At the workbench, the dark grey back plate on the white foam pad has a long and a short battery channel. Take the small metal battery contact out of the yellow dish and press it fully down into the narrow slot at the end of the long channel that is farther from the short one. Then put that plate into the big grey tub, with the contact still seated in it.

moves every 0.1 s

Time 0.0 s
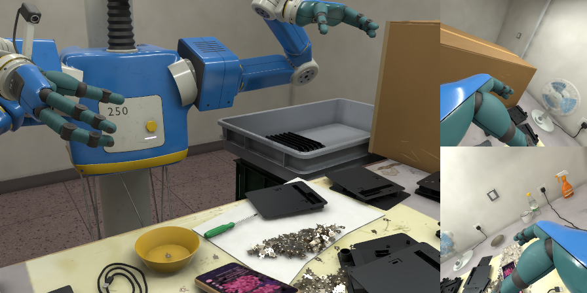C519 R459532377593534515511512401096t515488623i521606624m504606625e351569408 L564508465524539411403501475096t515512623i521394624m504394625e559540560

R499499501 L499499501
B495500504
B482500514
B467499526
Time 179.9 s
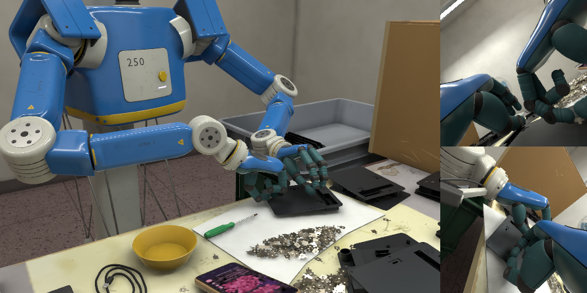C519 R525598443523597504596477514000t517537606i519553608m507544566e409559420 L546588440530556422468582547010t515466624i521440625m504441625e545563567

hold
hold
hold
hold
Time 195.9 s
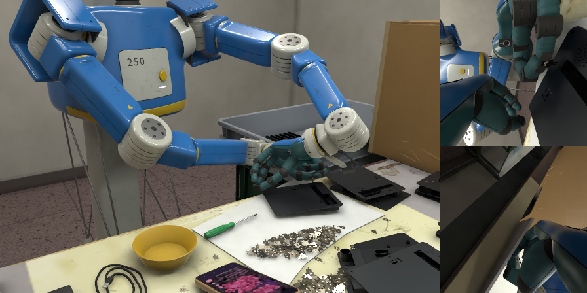C519 R551590456513498401598486514000t517537606i519553608m507544566e454568457 L520591454436574479544512411010t515466624i521440625m504441625e542527513

hold
hold
hold
hold
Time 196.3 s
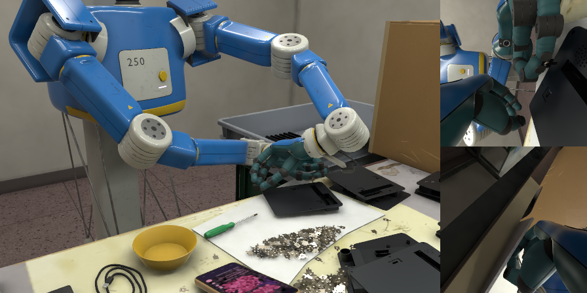C519 R551589456513498401598486514000t517537606i519553608m507544566e454568457 L520591454436574479544512411010t515466624i521440625m504441625e542527513

hold
hold
hold
hold
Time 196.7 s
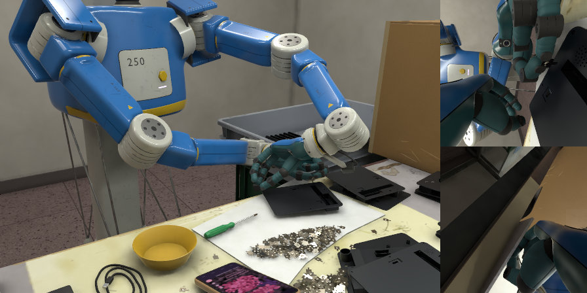C519 R551589456513498401598486514000t517537606i519553608m507544566e454568457 L520591454436574479544512411010t515466624i521440625m504441625e542527513

hold
hold
hold
hold
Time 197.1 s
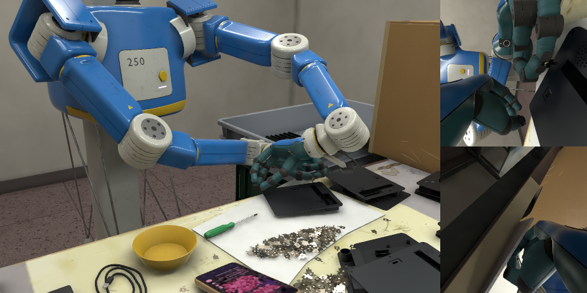C519 R551589456513498401598486514000t517537606i519553608m507544566e454568457 L520591454436574479544512411010t515466624i521440625m504441625e542527513

hold
hold
hold
hold
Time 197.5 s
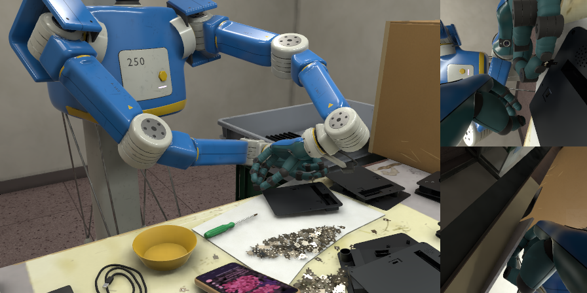C519 R551589456513498401598486514000t517537606i519553608m507544566e454568457 L520591454436574479544512411010t515466624i521440625m504441625e542527513

hold
hold
hold
hold
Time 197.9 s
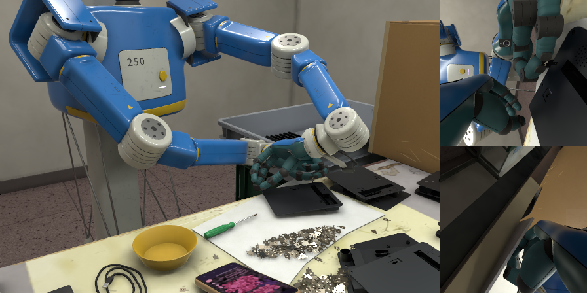C519 R551589456513498401598486514000t517537606i519553608m507544566e454568457 L520591454436574479544512411010t515466624i521440625m504441625e542527513

hold
hold
hold
hold
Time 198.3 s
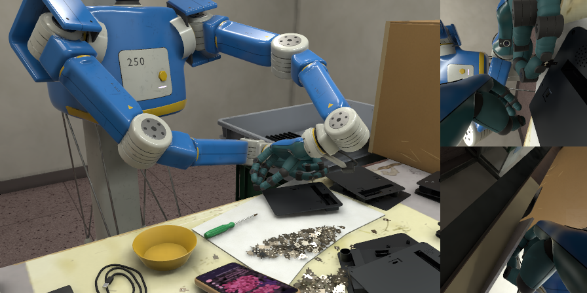C519 R551589456513498401598486514000t517537606i519553608m507544566e454568457 L520591454436574479544512411010t515466624i521440625m504441625e542527513

hold
hold
hold
hold
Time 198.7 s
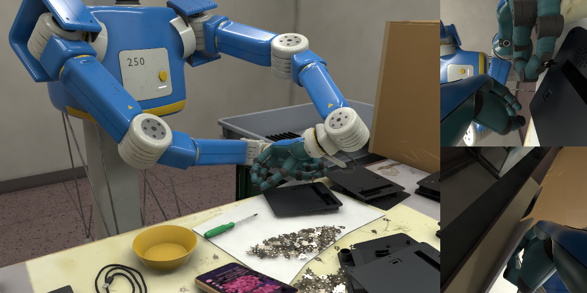C519 R551589456513498401598486514000t517537606i519553608m507544566e454568457 L520591454436574479544512411010t515466624i521440625m504441625e542527513

hold
hold
hold
R498500500
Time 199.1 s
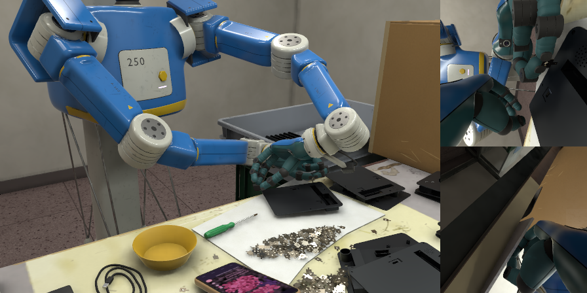C519 R551589456513498401598486514000t517537606i519553608m507544566e454568457 L520591454436574479544512411010t515466624i521440625m504441625e542527513

R498501499
R498502499
R498501499
R499501499
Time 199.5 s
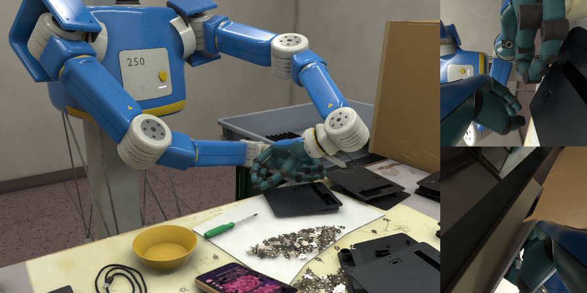C519 R550591456513498401598486514000t517537606i519553608m507544566e453568457 L520591454436574479544512411010t515466624i521440625m504441625e542527513

R499501499
R499501500e503497500
R499501501e505495499
hold
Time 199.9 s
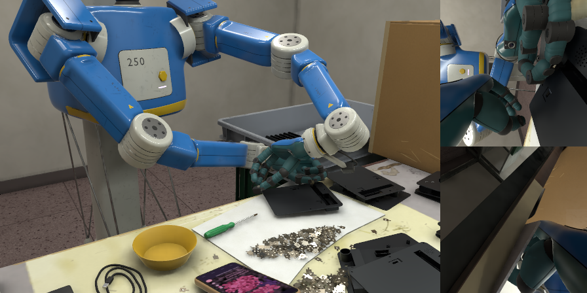C519 R550592455514498401598486514000t517537606i519553608m507544566e454567457 L520591454436574479544512411010t515466624i521440625m504441625e542527513

hold
R499498500
hold
hold
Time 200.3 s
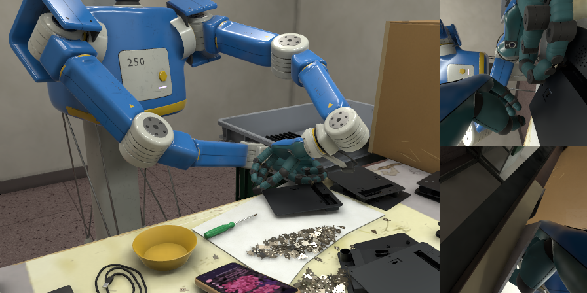C519 R550592455513498401598486514000t517537606i519553608m507544566e454567457 L520591454436574479544512411010t515466624i521440625m504441625e542527513

hold
hold
hold
hold
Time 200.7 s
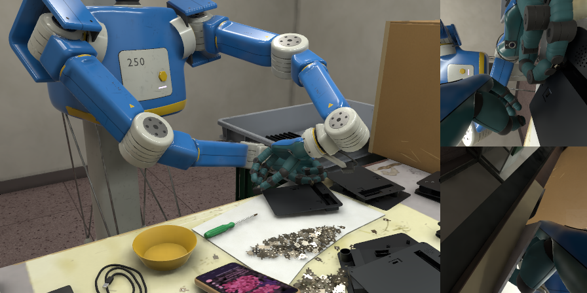C519 R550592455513498401598486514000t517537606i519553608m507544566e454567457 L520591454436574479544512411010t515466624i521440625m504441625e542527513

hold
hold
hold
L499499504499505499500
